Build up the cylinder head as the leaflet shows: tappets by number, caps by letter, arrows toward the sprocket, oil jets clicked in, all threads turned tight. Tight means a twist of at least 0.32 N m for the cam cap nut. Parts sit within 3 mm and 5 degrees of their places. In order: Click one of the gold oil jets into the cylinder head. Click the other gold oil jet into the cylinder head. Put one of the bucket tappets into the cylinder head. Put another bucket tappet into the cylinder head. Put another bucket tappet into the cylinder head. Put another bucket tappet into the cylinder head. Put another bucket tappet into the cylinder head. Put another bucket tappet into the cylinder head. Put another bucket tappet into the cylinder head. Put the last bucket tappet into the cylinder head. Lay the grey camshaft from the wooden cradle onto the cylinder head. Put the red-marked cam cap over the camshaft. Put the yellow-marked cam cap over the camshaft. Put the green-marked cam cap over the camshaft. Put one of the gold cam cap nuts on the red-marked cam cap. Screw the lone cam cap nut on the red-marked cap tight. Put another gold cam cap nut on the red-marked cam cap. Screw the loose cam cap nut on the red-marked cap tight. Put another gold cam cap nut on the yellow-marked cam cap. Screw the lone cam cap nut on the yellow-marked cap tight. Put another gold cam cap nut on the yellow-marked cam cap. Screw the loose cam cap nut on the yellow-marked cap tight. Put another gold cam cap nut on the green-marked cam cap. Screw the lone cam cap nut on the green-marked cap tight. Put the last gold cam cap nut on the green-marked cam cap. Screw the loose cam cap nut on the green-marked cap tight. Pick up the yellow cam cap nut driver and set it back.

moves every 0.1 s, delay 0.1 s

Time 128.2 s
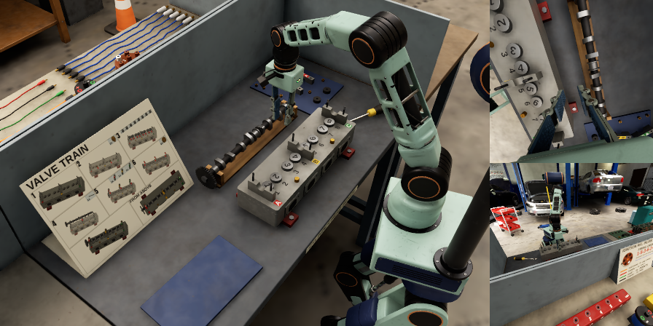C546 R520747540501600500420501560032e564641474

R450503492
R451504492
R463512494
R478520496
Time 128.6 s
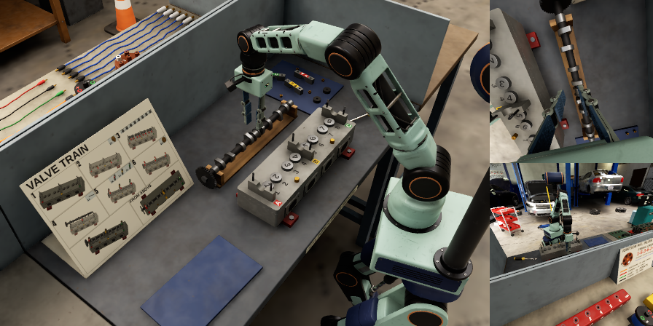C546 R500750536501600500420501560032e553649474

R491519499
R497514500
R500507500
hold
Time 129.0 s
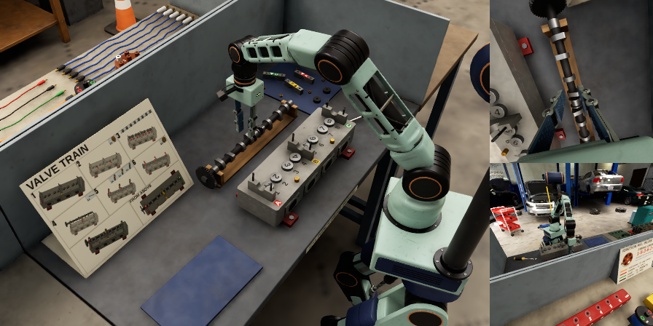C546 R498756535501600500420501560032e551651475

hold
hold
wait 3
R499506499
R498512498
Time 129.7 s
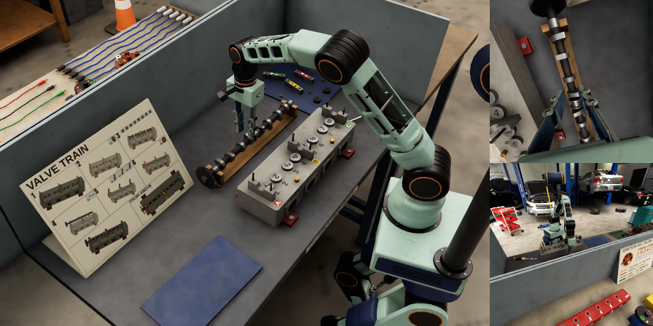C546 R498756535500600500420500560032e550652475

R498516498
R500517499
R501516500
R500516500
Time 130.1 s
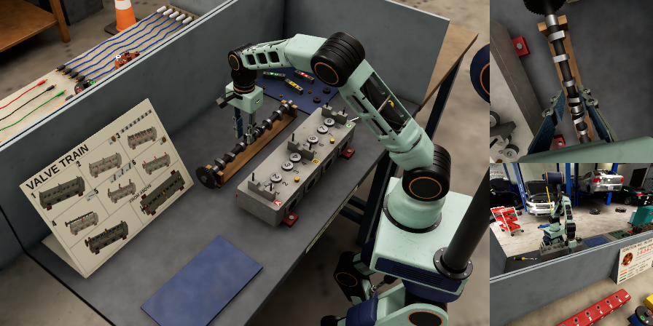C546 R497763535500600500420501560032e548654476

R500513500
R501510500
R501506502
R502504502
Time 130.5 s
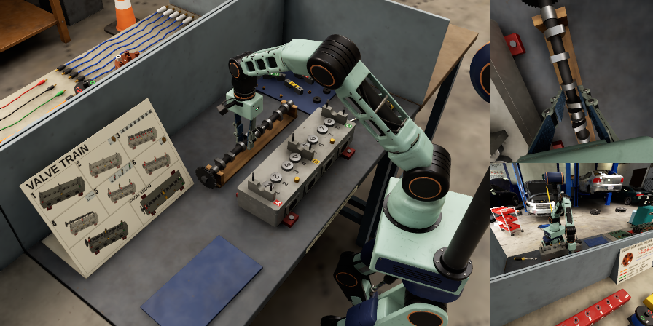C546 R497768535500600500420500560032e547656477

hold
hold
R500500501500501500469
hold
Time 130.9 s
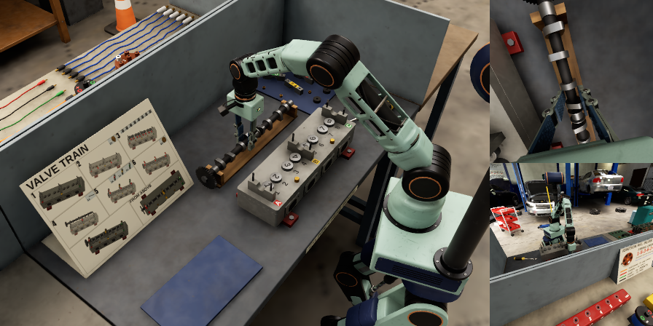C546 R498769535500600500420500560032e547656477

hold
hold
hold
hold
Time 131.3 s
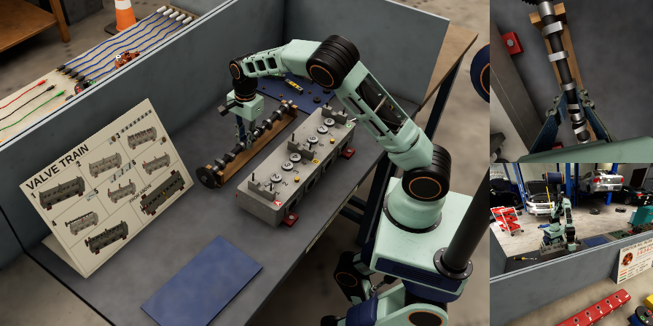C546 R497769535500600500420500560021e547656477

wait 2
R501494501
R501489501
R500483500
R500478499501500501500
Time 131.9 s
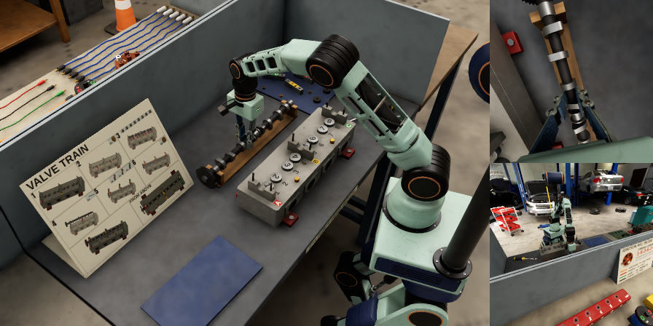C546 R498768535501600499420501560021e548655477

R505475496
R511469491
R515466487
R518465485
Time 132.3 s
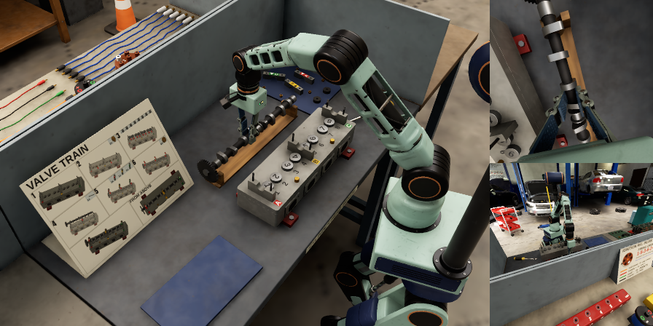C546 R501759533499600500420500561021e554648473

R520467484
R520467484
R520467484
R520467484
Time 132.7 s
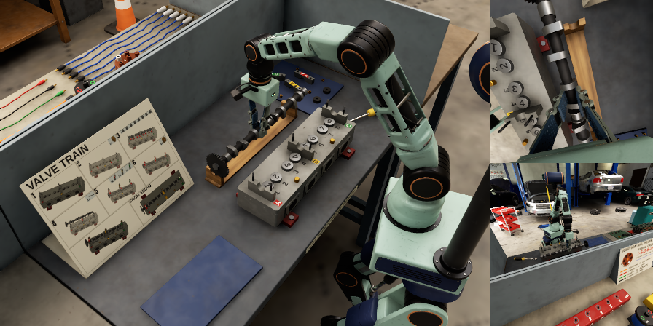C546 R511745525499600500420500561021e566639467

R520468483
R521469483500499499500
R522470482
R522472481
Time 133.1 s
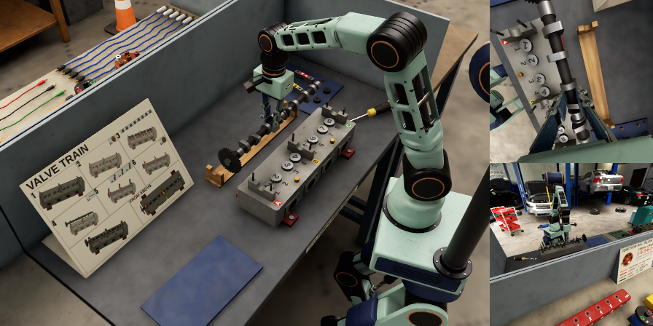C546 R519734519500600500420500560021e580632462

R522480478
R523490476
R521503475500499500500
R516514477
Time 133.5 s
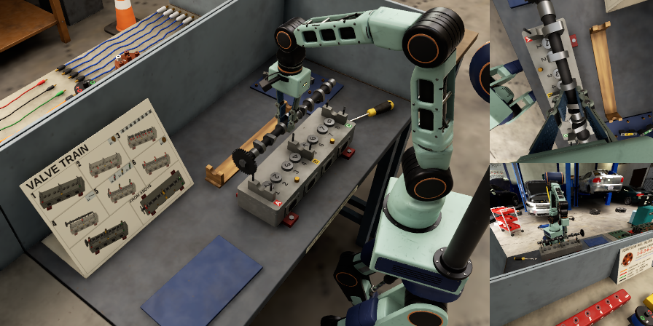C546 R529730510500600500420500560021e595628459

R509522484500499499500
R503524493
R501518498
R501509500
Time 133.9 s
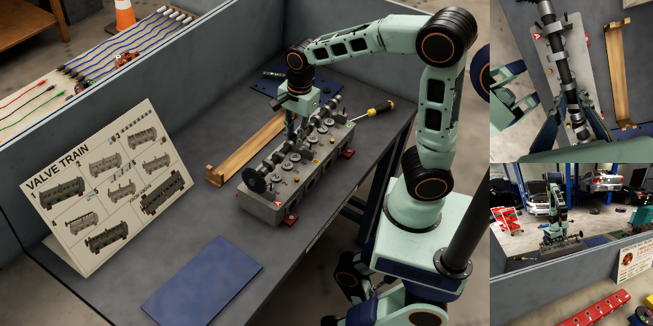C546 R532742504500600500419500559021e593628458

R501500500
hold
hold
hold
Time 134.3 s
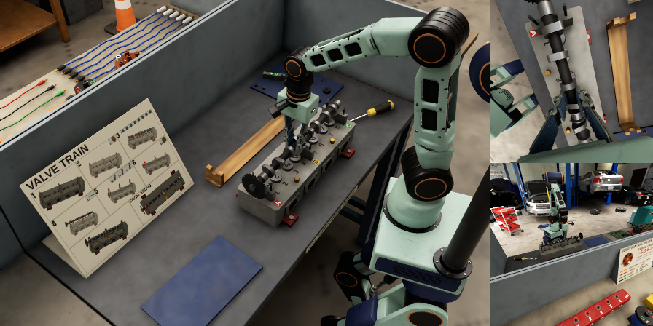C546 R533744504500600500419500559021e592628459

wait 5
R501495499
hold
hold
hold
R499499499
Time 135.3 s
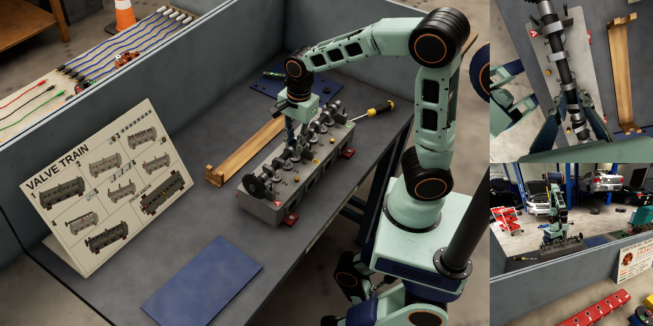C546 R533744504500600500419500559021e592628459

R498503499
R499505499
R500504500
R501502500
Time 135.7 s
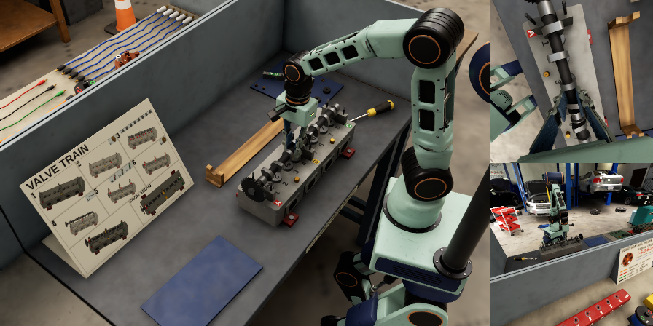C546 R532748504500600500419500559021e589629459

R501502500
R501502500
R501501500
R500499499
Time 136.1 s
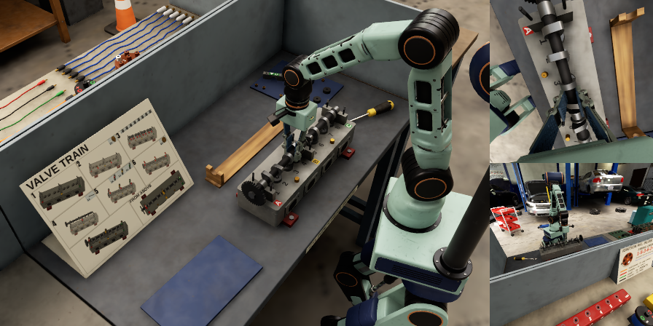C546 R532751504501600501419500559021e587630459

hold
hold
R500496499
R500500499499500501511
hold
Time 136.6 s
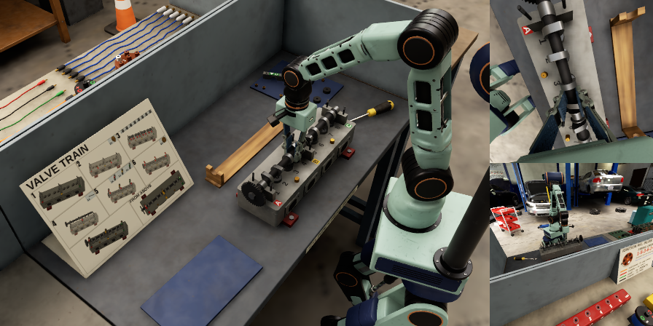C546 R532751504500600500419500559021e587629459

R501500500
hold
hold
R500499499
R499499498
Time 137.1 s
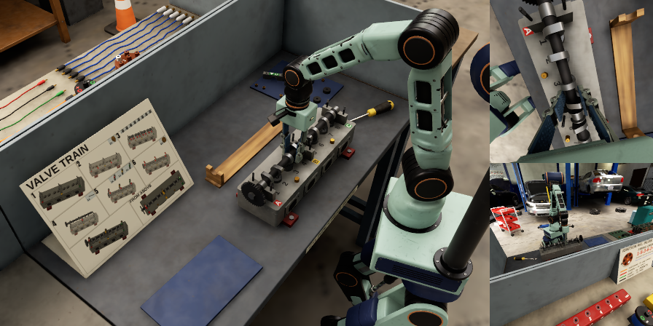C546 R532751504500600500419500559032e587629459

R499499499
hold
hold
R500491500
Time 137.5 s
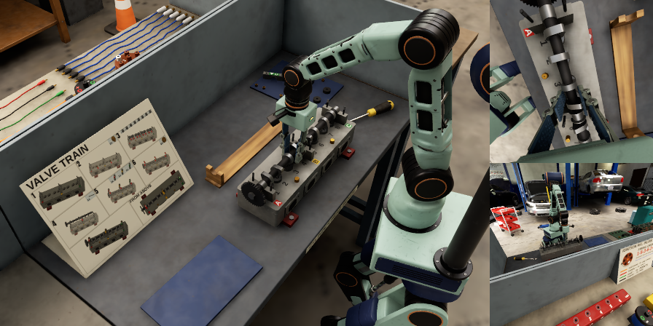C546 R532750504500600500419500559032e588629459

R500482500
R500472502
R498466507
R495468520
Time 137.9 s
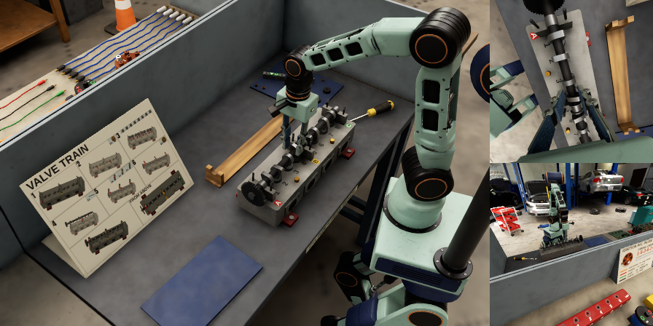C546 R532739505499600500419499559032e594628458

R492475533
R489491542
R489507545
R489515547
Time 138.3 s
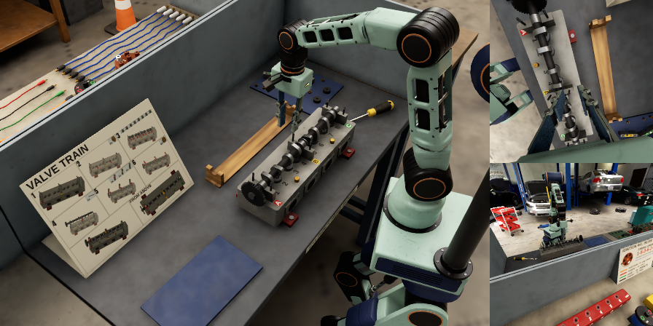C546 R527734522500600499419500559032e582631463

R490518544
R492520535
R494521525
R497516513
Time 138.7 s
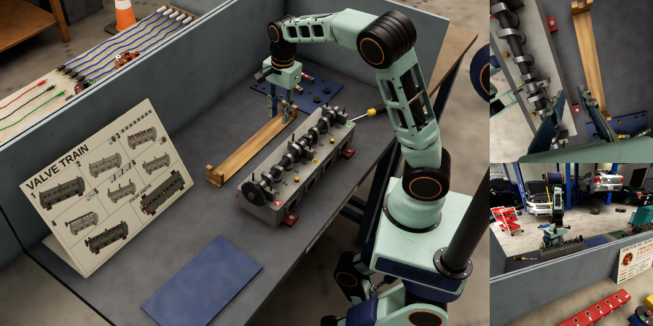C546 R523742537500600499419501559032e569638471

R499512505
R500506501
hold
hold
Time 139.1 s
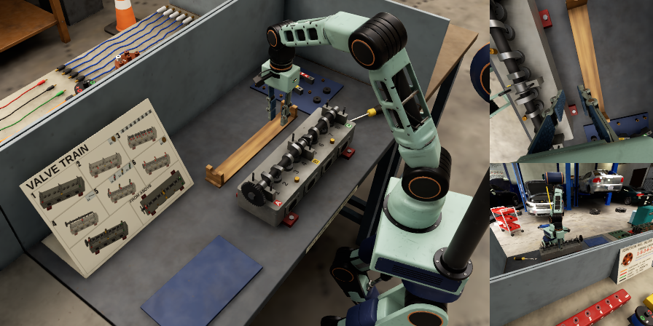C546 R523745538500600500419500559032e567639472

hold
B500497500
B500492500
B500487500
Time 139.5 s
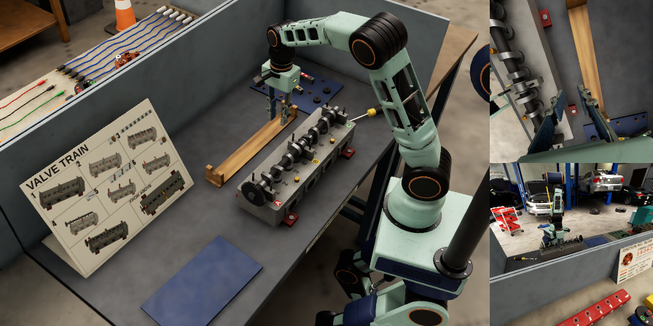C546 R523745540500600500419500559032e568639473

B500481500
B501477500
B501473499
B501469499
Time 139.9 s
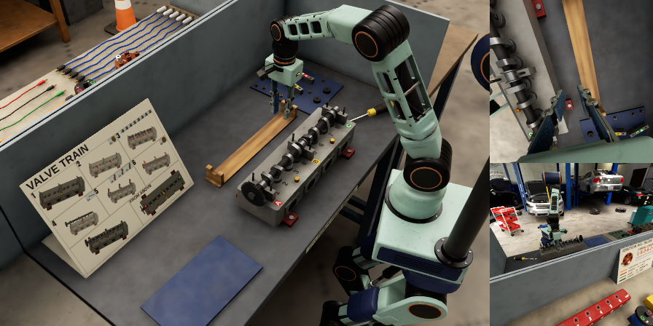C546 R526745549500600500419500559032e571639483

B500467500
B500466500
B501465500
B501464499
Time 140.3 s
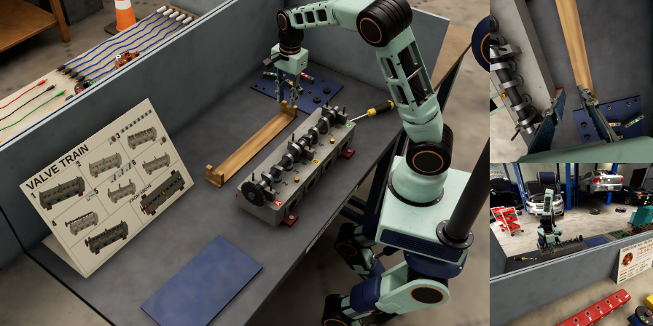C546 R531745563500600500419500559032e575639497

B501466499
B501468500
B500471500
B500475500
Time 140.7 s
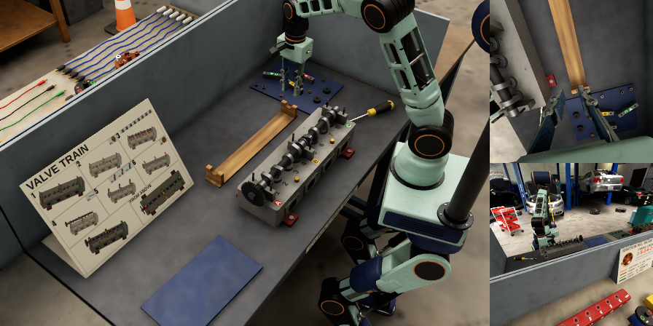C546 R535745578500600500419500559032e580639511

B500479500
B501484500
B501489499
B500495499
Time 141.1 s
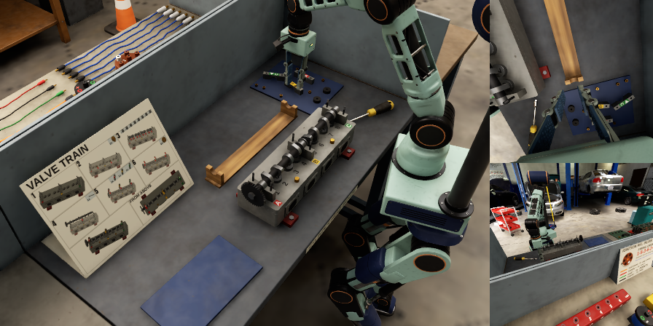C546 R538745585500600500420500559032e582639518

hold
hold
hold
hold
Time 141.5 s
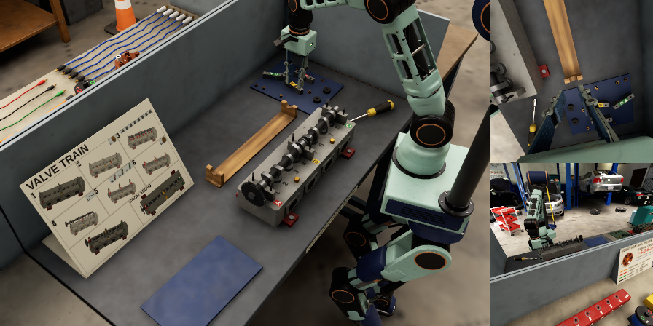C546 R538745585500600500420500559032e582639519

R501500502500500500540
R503503509500500500540
R506506519500501500540
R510509532500501500540
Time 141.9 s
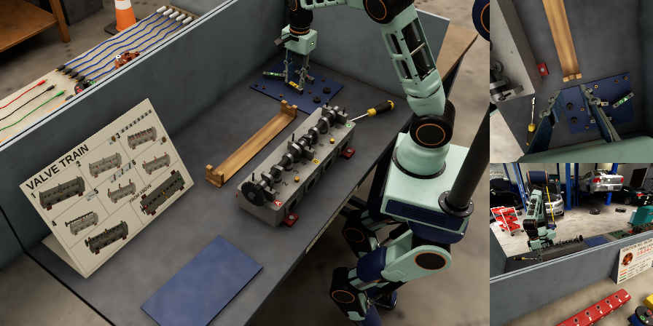C546 R539747589500600500420500560052e581641521

R513511542500501500540
R515513546500502500530
R515514548
R515514548501502501500
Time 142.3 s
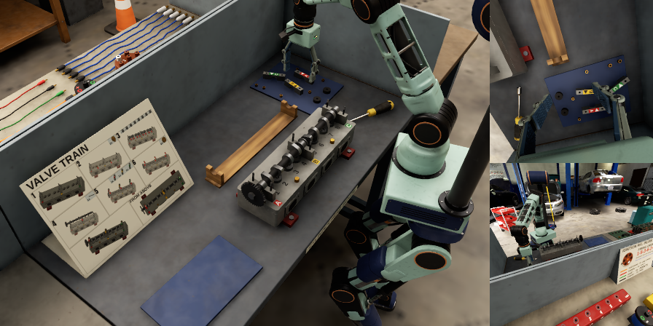C546 R545752609500600499421501561096e576649535

R516514549501502501500
R515513548501502500500
R514514544501502500500
R510520533
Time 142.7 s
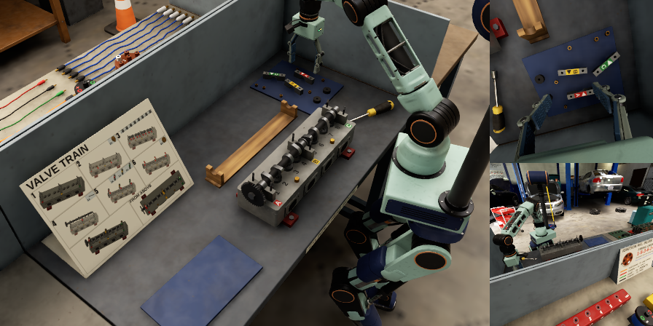C546 R551758630500600499423501564096e575661551

R506524520
R503521509
R501514502
R500506499
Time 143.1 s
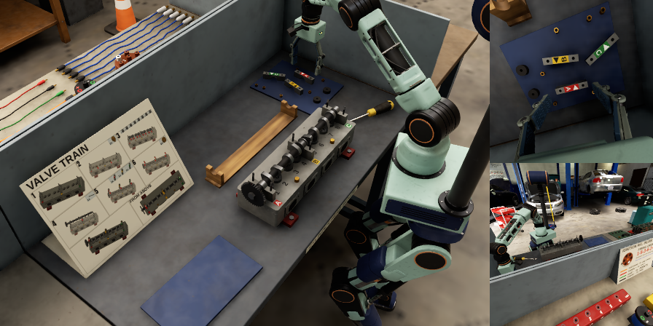C546 R553767635500600500423500564096e575667556

hold
hold
R500500500
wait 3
R499508500500501500500
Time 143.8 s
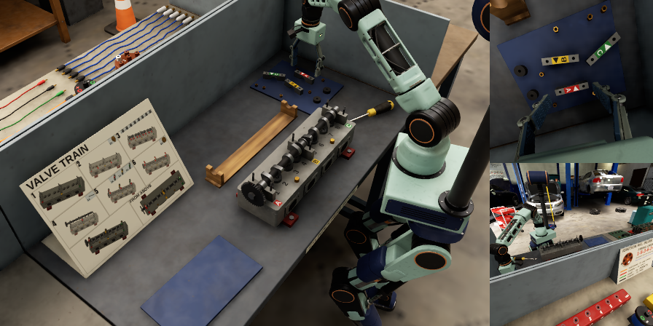C546 R552767635500600500423500564096e574666556

R498515500
R498516500
R499512500
hold
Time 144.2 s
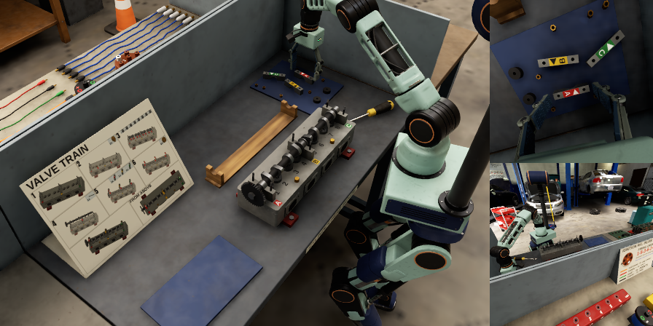C546 R552773635500600500424500565096e573669557

R500502500
hold
R500500500500500500478
hold
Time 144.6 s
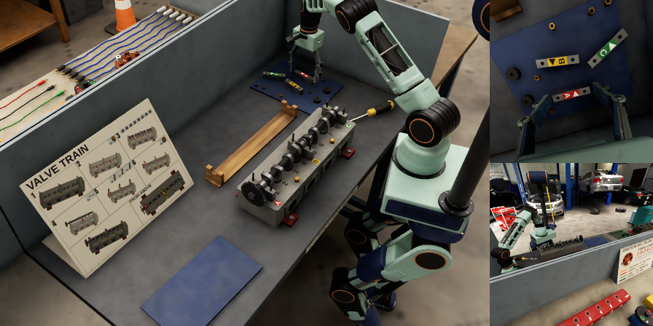C546 R552774635500600500424500565094e573669557

hold
hold
hold
hold
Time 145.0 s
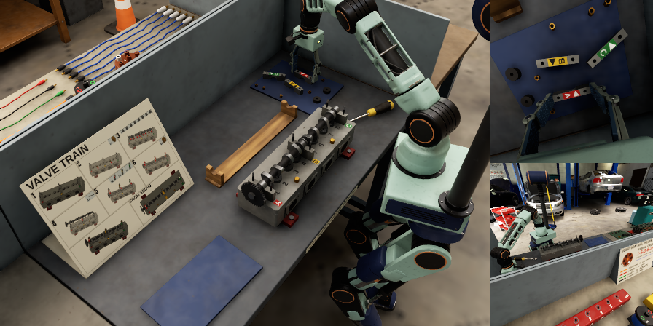C546 R552774635500600500424500565083e573669557

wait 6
R499491500
R497481497
R491475485
R484475471
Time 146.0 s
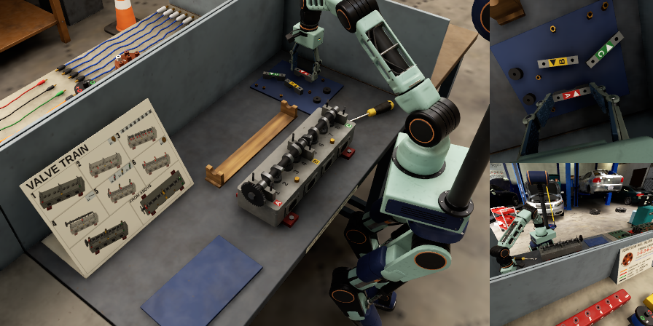C546 R551768634500600500424500565083e574665554

R478480462499499500500
R476485458499499499500
R475488456
R474487456
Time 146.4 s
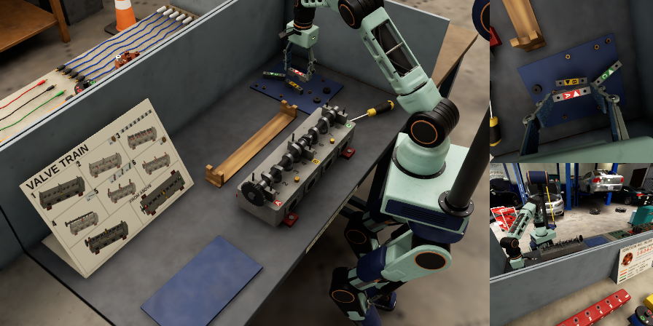C546 R542760617500600500423500564083e572655540

R475487456499499500500
R476488456
R476488455499499500500
R477487456
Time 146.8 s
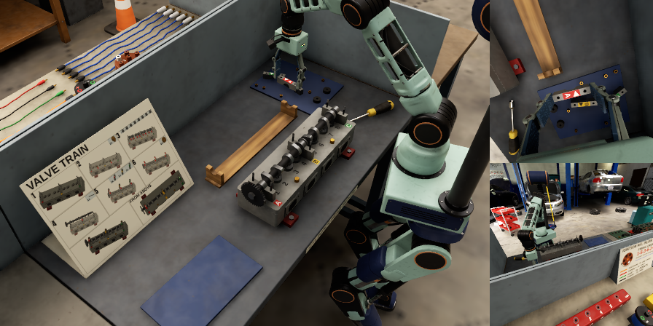C546 R531755597500600500423500563083e572648526

R479487456
R479488454500499500500
R481488453
R483488452
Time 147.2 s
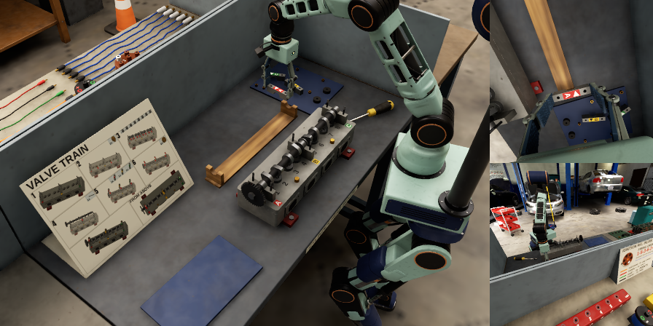C546 R522750576500600501422499562083e575642514

R485488452
R486488452499499499500
R487488451
R489488451499499500500
